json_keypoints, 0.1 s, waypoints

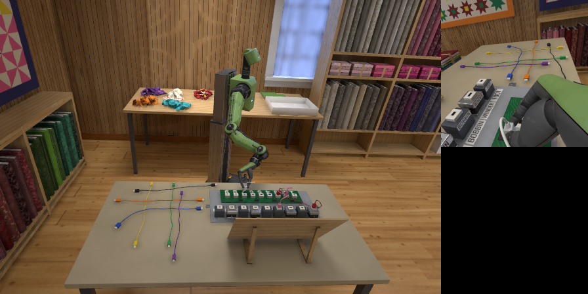R 371 -777 924, 31 -60 -74, -89 -45 -1, 2, tips 14 34 125, 16 57 126, 7 44 62, -10 43 56. Base. Camera 694 -1941 1801, -34 81 -47, 91 41 6
{"arm": {"points": [333.6, -705.2, 1011.8, 380.9, -772.4, 923.6, 361.0, -782.4, 923.4], "thumb": [13.5, 33.7, 124.6], "index": [15.9, 57.5, 125.7], "middle": [6.9, 44.5, 62.4], "ring": [-9.9, 42.6, 55.7]}, "base": [0.0, 0.0, 0.000]}

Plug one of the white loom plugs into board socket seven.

{"arm": {"points": [329.5, -707.2, 997.9, 376.2, -774.6, 909.7, 358.4, -783.6, 909.4], "thumb": [15.8, 46.5, 121.1], "index": [17.8, 44.6, 120.8], "ring": [-9.9, 42.2, 56.0]}, "base": [-0.1, 0.0, 0.001]}
